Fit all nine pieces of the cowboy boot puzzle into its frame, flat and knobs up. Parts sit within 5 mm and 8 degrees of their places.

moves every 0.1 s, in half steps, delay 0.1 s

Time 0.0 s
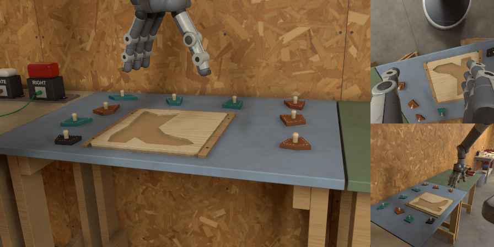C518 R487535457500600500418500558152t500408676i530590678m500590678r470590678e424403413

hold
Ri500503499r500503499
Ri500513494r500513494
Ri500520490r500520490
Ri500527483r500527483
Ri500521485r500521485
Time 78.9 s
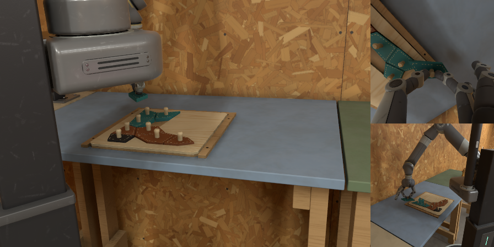C518 R456570561497600507461493592010t500481675i530599674m500515677r470594676e471423497

R545500385498572500500
R545502387498572500500
R542504399498564500500
R534510417498554500500
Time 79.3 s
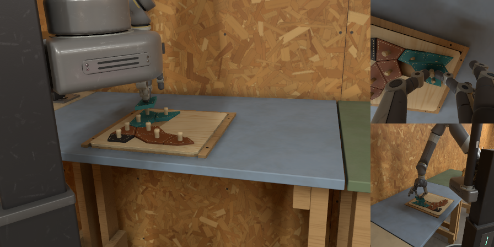C518 R467570536501600507516493598010t500481675i530595676m500515677r470594676e467413487

R523522445498536500500
R511532474498518500500
R504530492
R502518498
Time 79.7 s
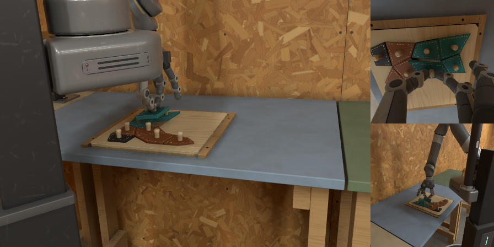C518 R472575523502600506544494590010t500481675i530595676m500515677r470594676e467412487

R500506498
hold
hold
R500500502
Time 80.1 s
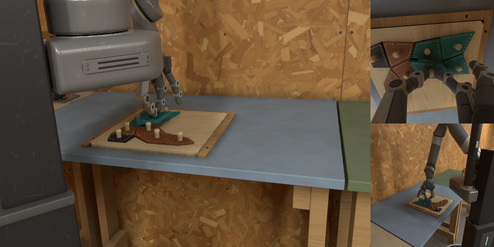C518 R472577523502600506544494590010t500481675i530595676m500515677r470594676e466414489

hold
R500504500500502498500
R498508500500504496500
R498514500
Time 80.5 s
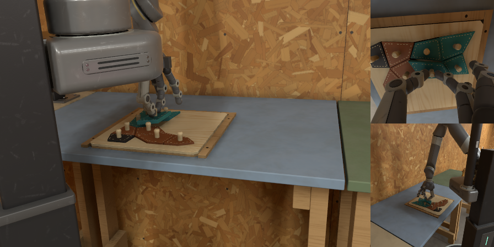C518 R472578523503600506544494589010t500481675i530595676m500515677r470594676e466414489

R500518500
R502516500
R500512500
R500508500
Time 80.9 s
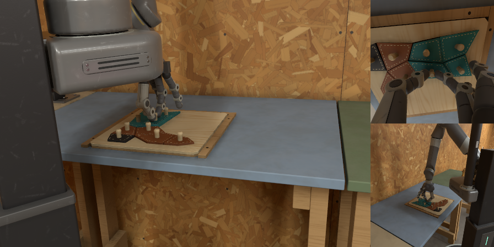C518 R472581523504600505545493589010t500481675i530595676m500515677r470594676e464417492

R500504500
hold
hold
Rt500503499m500495498
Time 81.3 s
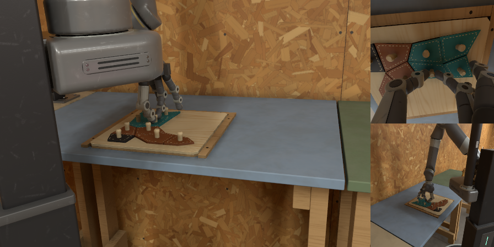C518 R472582523504600505545493589010t500481675i530595676m500515677r470594676e464418493

Rt500501500m500499500
R500498498t500498500m500501500
Rt500497500m500503500
Rt500496500m500504500
Rt500496500i500502499m500505500r500502499
Ri500514493m500505500r500513493
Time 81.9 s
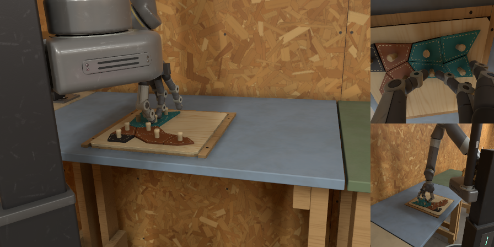C518 R472582523504600506545493589016t500478675i530595676m500518677r470594676e464418493

R500498500t500496500i500517491m500505500r500517491
R500486500t500488501i500516490m500512501r500521487
R500470500t500482501i500516489m500518501r500514491
R500448500i500513490r500510493
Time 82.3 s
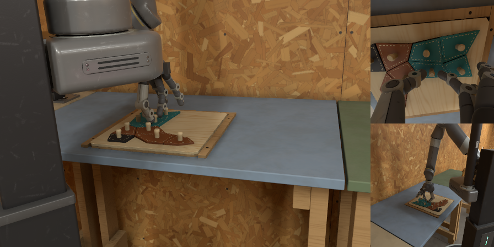C518 R472581523504600505545493589029t500473676i530611668m500525678r470611667e464417492

R500430498r500506495
R500416500i500503497r500506496
R500410500i500504496r500505496
R500414500r500503498
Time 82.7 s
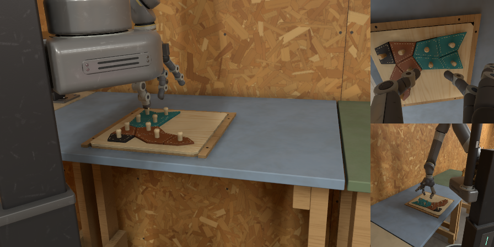C518 R472566523504600506545493589058t500458676i530621660m500539678r470622659e463407479

R500422500
R500442500i500503497
R500464500
R500484500
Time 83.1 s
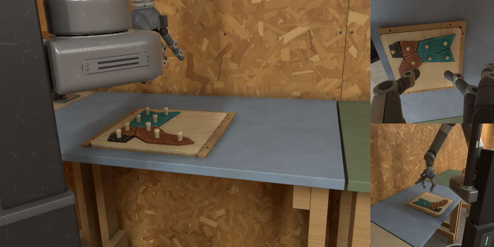C518 R472549523504600506545493589058t500458676i530621660m500540678r470625657e462399463

Ri500503497
R500500500
Ri500503497
Ri500503497
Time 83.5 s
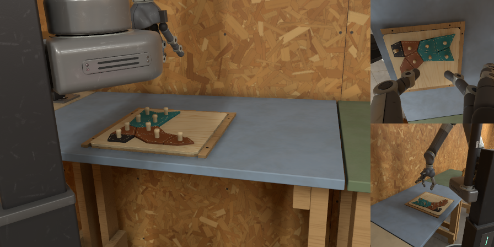C518 R472547523504600506545493589058t500458676i530620662m500540678r470625657e461398461

Ri500503497
Ri500506494
hold
hold
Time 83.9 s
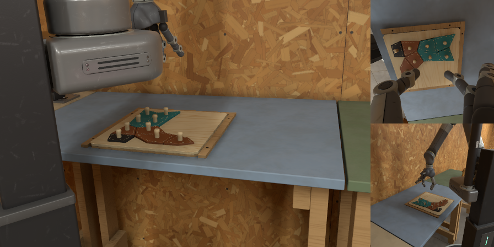C518 R472547523504600505545493589058t500458676i530618663m500540678r470625657e461398462

hold
hold
hold
hold
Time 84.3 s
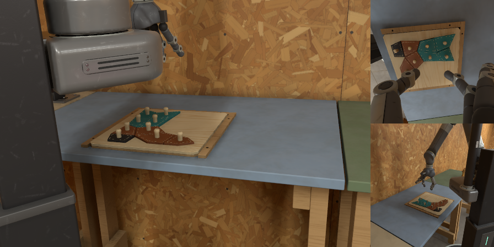C518 R472547523504600505545493589058t500458676i530618663m500540678r470625657e461398462

done
